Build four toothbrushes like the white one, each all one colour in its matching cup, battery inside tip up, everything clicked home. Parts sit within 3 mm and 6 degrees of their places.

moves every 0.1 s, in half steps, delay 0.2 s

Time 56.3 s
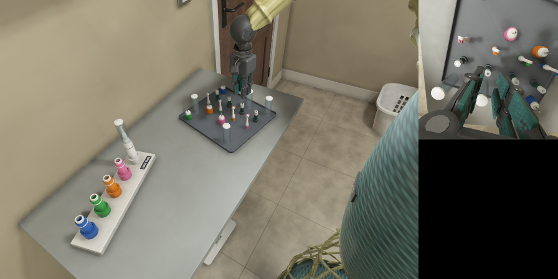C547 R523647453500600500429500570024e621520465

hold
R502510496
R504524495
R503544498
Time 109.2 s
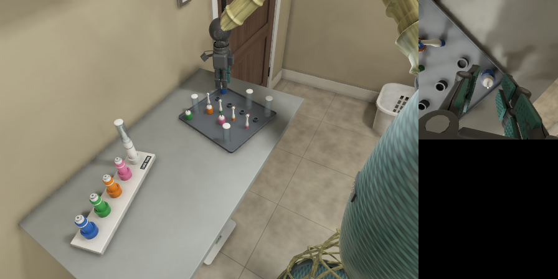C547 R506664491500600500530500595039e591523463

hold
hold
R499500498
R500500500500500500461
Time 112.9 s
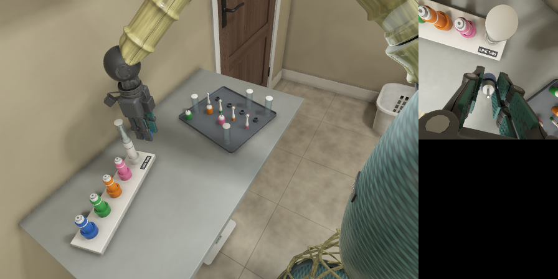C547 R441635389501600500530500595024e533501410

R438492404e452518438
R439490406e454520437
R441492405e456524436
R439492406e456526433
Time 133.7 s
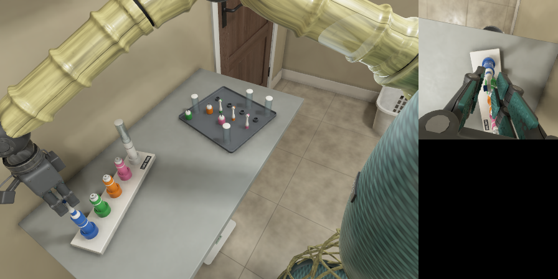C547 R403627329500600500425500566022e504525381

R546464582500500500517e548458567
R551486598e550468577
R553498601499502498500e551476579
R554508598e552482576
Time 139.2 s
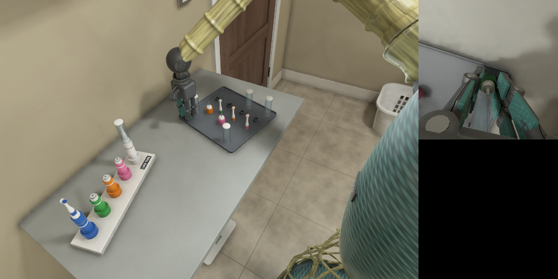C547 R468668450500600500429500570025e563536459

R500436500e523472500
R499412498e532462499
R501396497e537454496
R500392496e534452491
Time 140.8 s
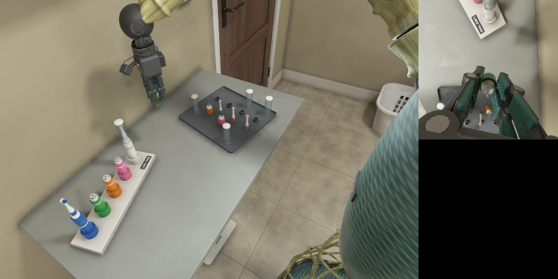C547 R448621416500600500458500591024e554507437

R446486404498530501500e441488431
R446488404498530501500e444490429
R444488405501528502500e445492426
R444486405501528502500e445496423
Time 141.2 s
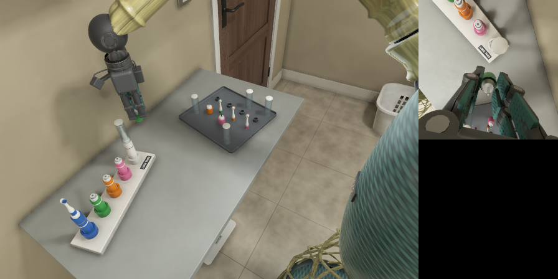C547 R437618395501600500479500598024e540504422

R446486404500528500500e449500421
R446488404500528500500e450504423
R446494404501528502500
R445504407499528503500
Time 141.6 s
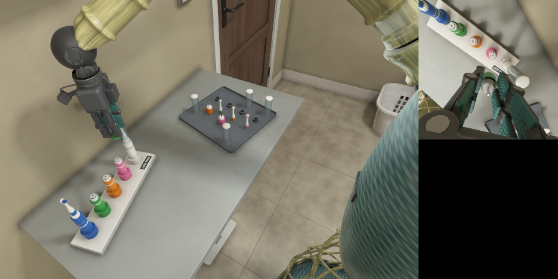C547 R424616375501600500500500600024e528503405

R450528411498526501500
R453550421500524500500e447542434
R464570442500518500500e453548451
R478578464499512503500e463544471
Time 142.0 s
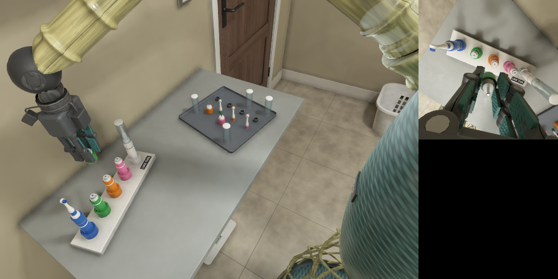C547 R413617354501600500521500598024e517507387

R491566485
R500544496
R503522501500500500500
hold
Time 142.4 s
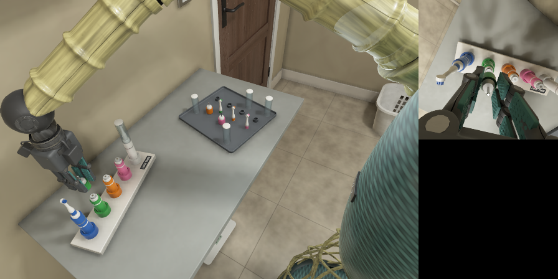C547 R407632345500600500530500595024e508516380

hold
hold
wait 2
R501500502
hold
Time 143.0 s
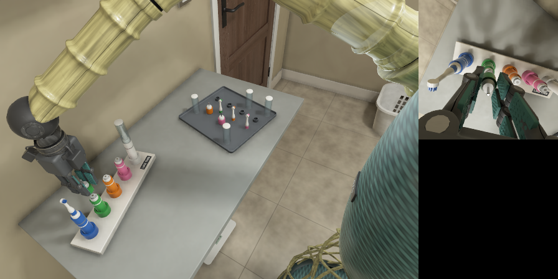C547 R408635345500600500530500595024e507518379

hold
hold
R500512500
R500526500
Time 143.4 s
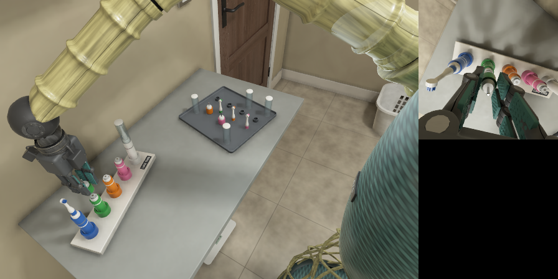C547 R408635345500600500530500595024e507518380

R500538500
R499538498
R499532498
R500522500
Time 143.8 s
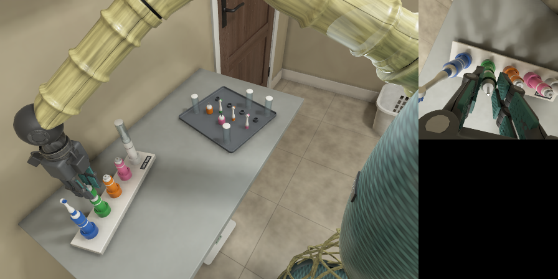C547 R408641346500600500530500595024e506520379

R501518502
R503522501
R500530500e493518504
R500536500e490522504
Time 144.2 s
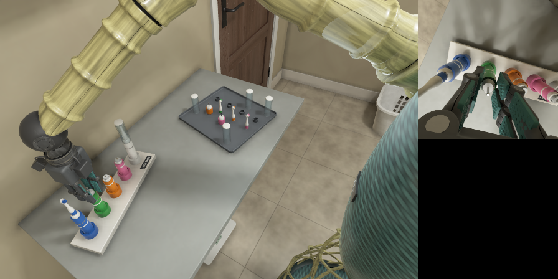C547 R408645345500600500530500595024e504523379

R500538500
hold
hold
R503524501
R503508501
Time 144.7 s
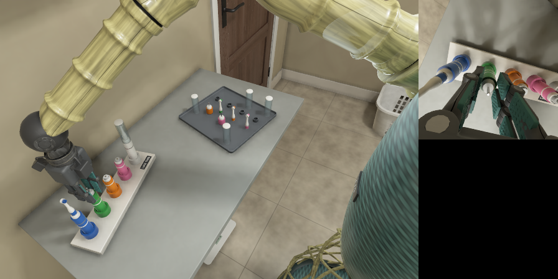C547 R407645345499600500531500595024e504523379

R502482499
R502454499
R502442499
R503456501
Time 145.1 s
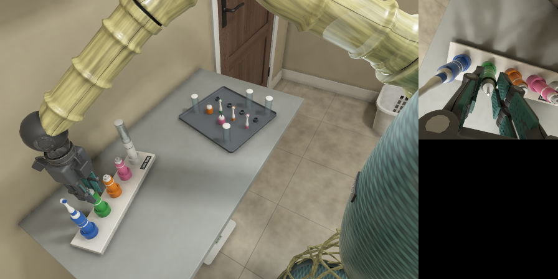C547 R408644345500600500530500595024e505522379

R500480500
hold
hold
hold
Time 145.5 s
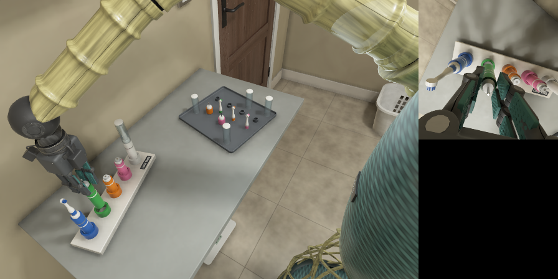C547 R408635346500600500531500595024e507517379

hold
hold
R498510501
R497520499e491518505
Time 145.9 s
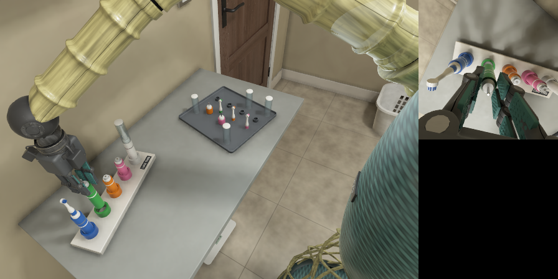C547 R408635345500600500530500595024e507517379

R499524498
R500522500
R500524500
R500528500
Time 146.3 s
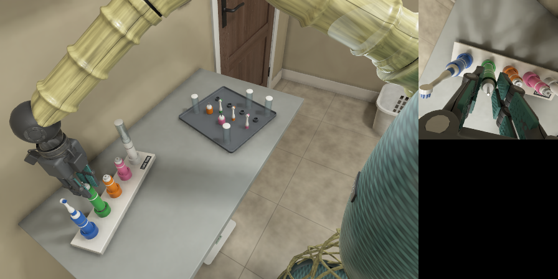C547 R407639345500600500530500595024e506520380

R500526500
R500516500
R502506499
hold
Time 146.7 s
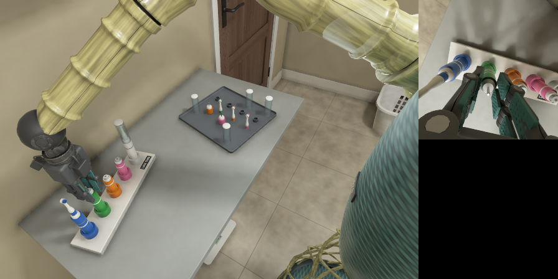C547 R407644345500600500530500595024e505523379

hold
hold
R500502500500500500514
hold
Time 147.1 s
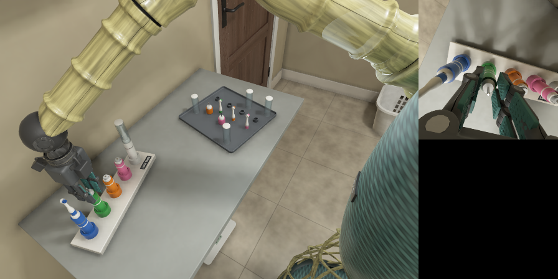C547 R407645345500600500530500595024e505523379

hold
hold
hold
R500500500
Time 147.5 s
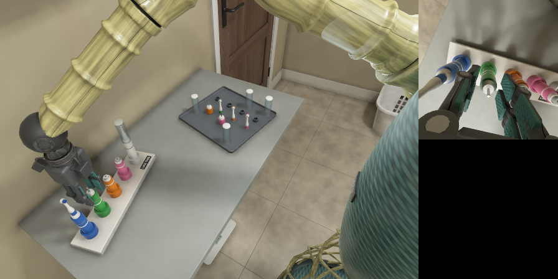C547 R407645345500600500530500595039e504523379

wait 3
R500484500
R500466500
R504442502
R510428508e526462515
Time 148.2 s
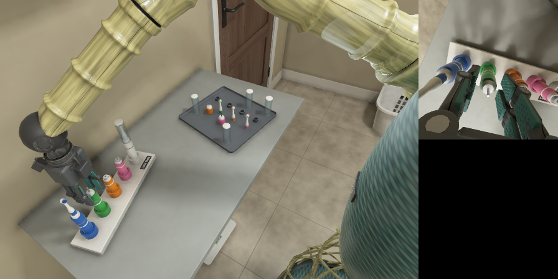C547 R407644345500600500530500595039e505522379

R523430530
R541446555499500498500
R555468574
R563488583
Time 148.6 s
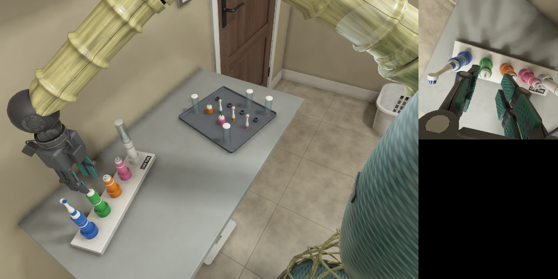C547 R410631348499600501530500595039e510514382

R565502587e549470568
R565508589e550476570
R565512589e550480566
R565512587e551482560
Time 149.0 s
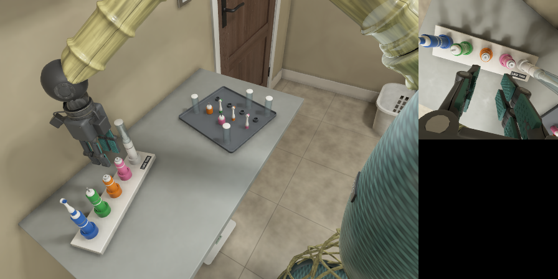C547 R422627366500600500530500595039e521505395

R565510587e553484559
R565510587e553488559
R565512589
R566512588
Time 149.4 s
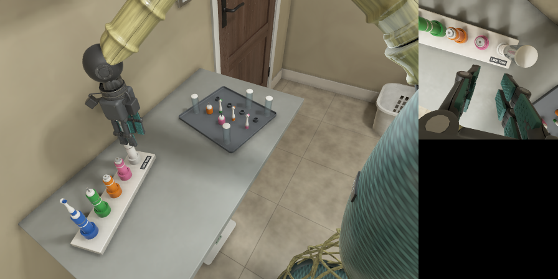C547 R436629385500600500531500595039e532501409

R566512588e555494555
R565510587e559498558
R565512587
R566512588
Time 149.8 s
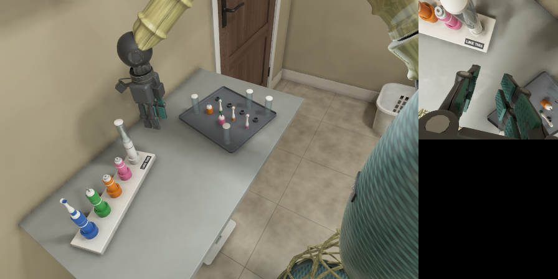C547 R451632404500600500531500595039e544499421

R565512587e559504550
R564510588e563508553
R565512587
R564514588500500500500
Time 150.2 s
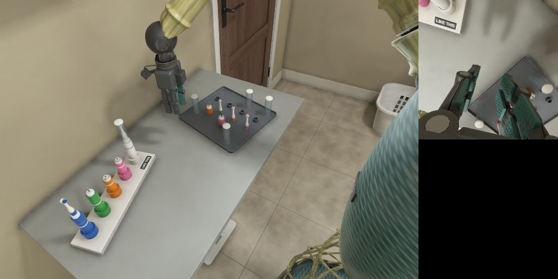C547 R465634423500600500531500595039e558499432

R563516586
R563520583e558518544
R559530576e550524542
R551538567e535526535
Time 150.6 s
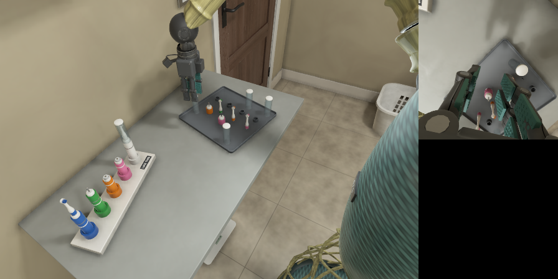C547 R479637443500600500530500595039e571501442

R532538544e515522521
R514530519e499514510
R503516505e493508504
hold
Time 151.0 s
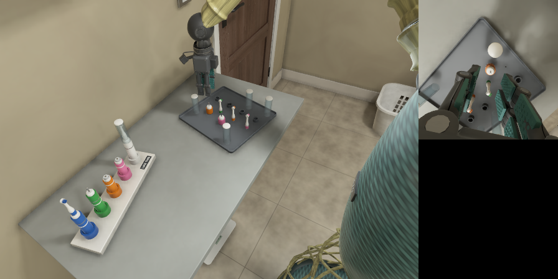C547 R489645457500600499530501595039e580507450

R501500497
hold
hold
hold
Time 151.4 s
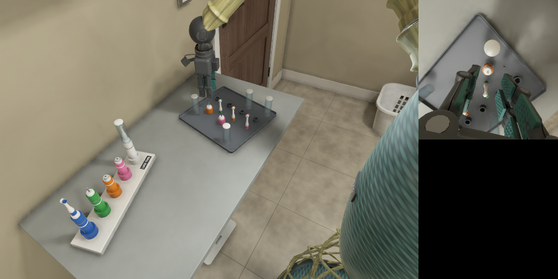C547 R490647458500600500530500595039e579508451

R499498498
R498498497
hold
R501500497
hold
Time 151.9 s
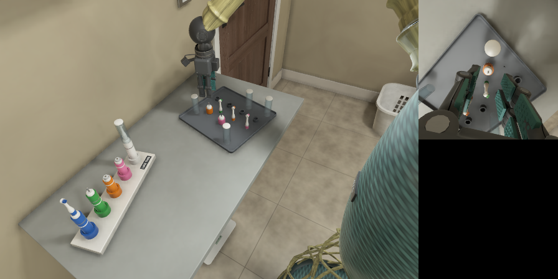C547 R490647457500600500531500595039e579507450

hold
R500514500
R500534500
R500562500
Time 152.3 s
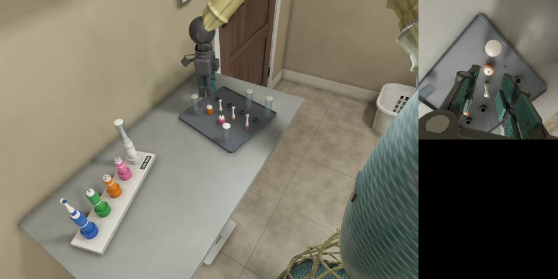C547 R490647457500600500531500595039e579507450

R498578501e462540511
R500576500e464542510
R500560500e471534506
R501534497e483520503
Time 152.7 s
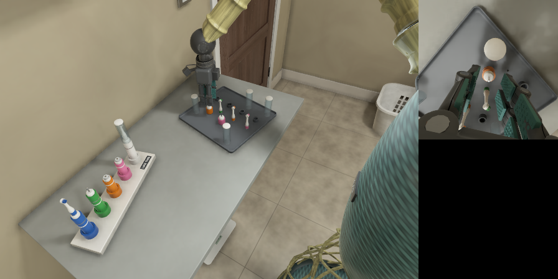C547 R490659457500600500530500595039e573513452

R501514497
hold
hold
R499498498500500500461
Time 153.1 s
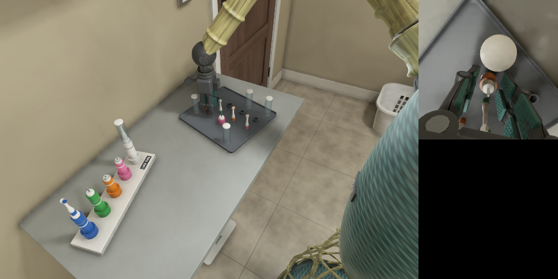C547 R490668457500600500531500595039e569518453

hold
hold
R500500500
hold
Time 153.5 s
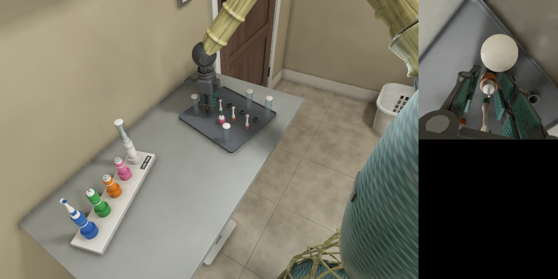C547 R490668457500600500531500595027e568518453

hold
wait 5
R500486500
R500466500
R502436499
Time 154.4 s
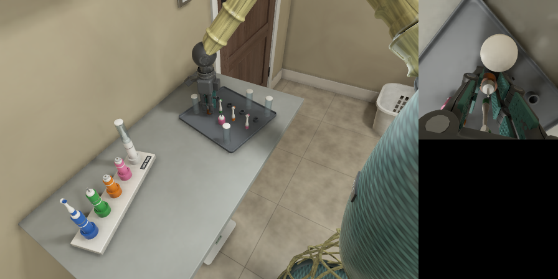C547 R490668457500600500530500595024e569518453

R499414494e539456490
R484408477e527456483
R469414461e508458474
R452428441e483462466
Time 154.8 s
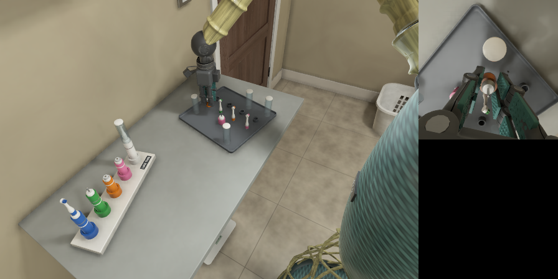C547 R490656457500600500531500595024e574512451

R440440426e466468460
R436454420e454476456
R436462420e451480455
R432466417e447484455
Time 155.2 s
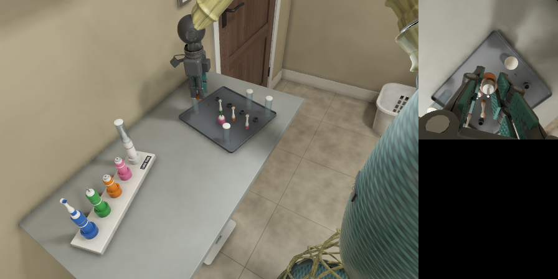C547 R480640446500600500530500595024e572503444

R431468415e447488455
R431470416e446490454
R434472416e447492453
R432470417e449494452
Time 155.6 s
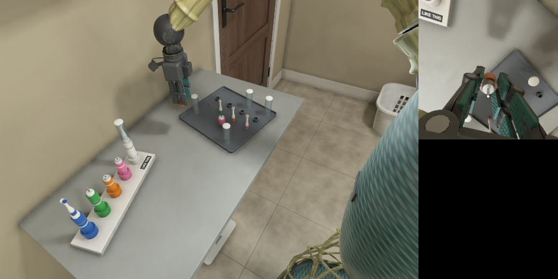C547 R466632428500600500531500595024e560499434

R434470416e449496452
R431468416e450496449
R431468415e449498447
R433470414e450502446
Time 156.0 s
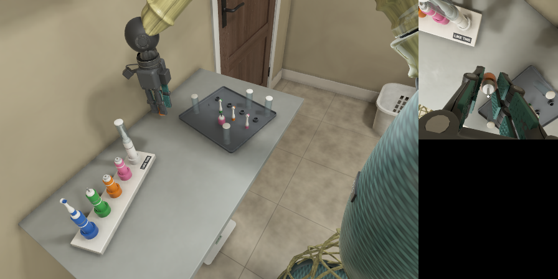C547 R452626410500600500531500595024e549498423

R434470416e452504445
R432470417e452508445
R432470417e452510445
R431480415e448516443
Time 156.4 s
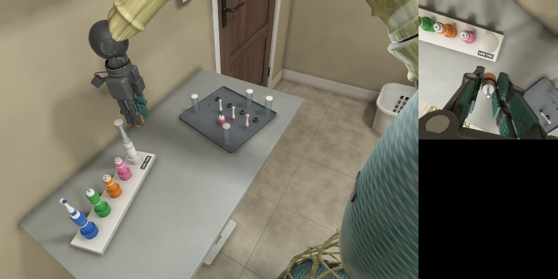C547 R437620391500600500530500595024e538498411

R434494416e444522440
R437518421e442534444
R445544433e442544451
R461572451e447550467
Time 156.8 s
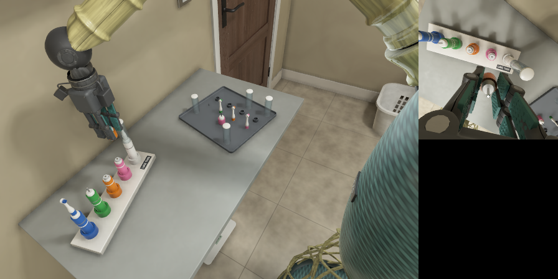C547 R422616373501600500530500595024e526501398

R476584473e458550481
R491570489e471538492
R498546497e485522498
R503520501e494510501
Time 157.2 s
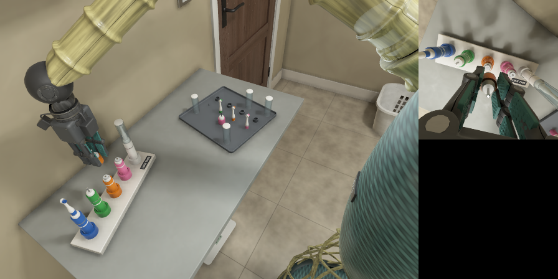C547 R413629362501600500530500595024e515512390

R501506502e498504501
hold
hold
R500512500
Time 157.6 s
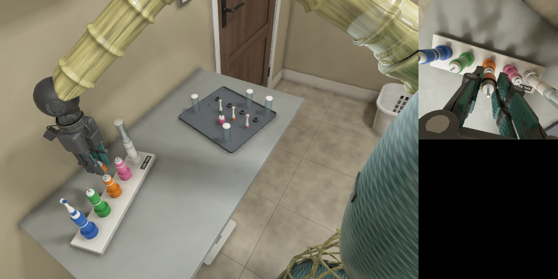C547 R413635361500600500530500595024e513515390

R500526500
R500538500
R500540500
R502532499
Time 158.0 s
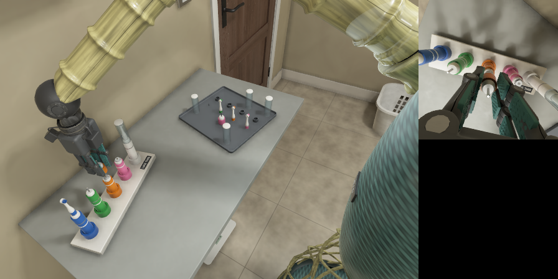C547 R413638361500600500530500595024e512516390

R502522499
R500518500
R500520500e492514503
R500524500502500499500e492516503
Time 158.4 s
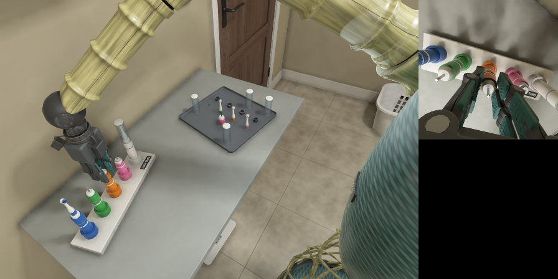C547 R413645361500600500530500595024e510519389

R502530499
R502530499
hold
hold
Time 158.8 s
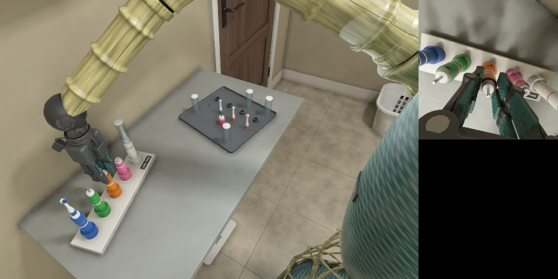C547 R413646361500600500531500595024e509521390

R500516500
R500502500
R502496499
R502490499
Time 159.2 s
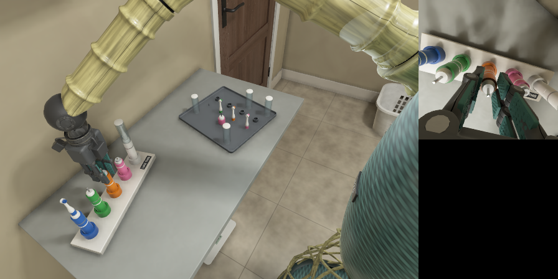C547 R413646361500600500530500595024e509521390

hold
R500494500
hold
hold
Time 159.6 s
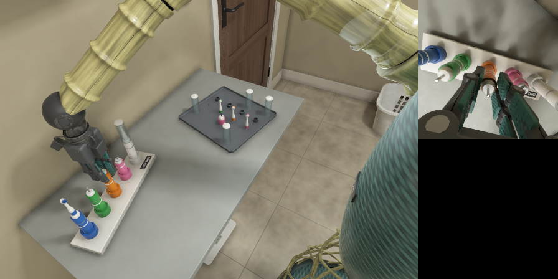C547 R413644361500600500530500595024e509520389

R502498499
R502500499
R500508500
R500510500
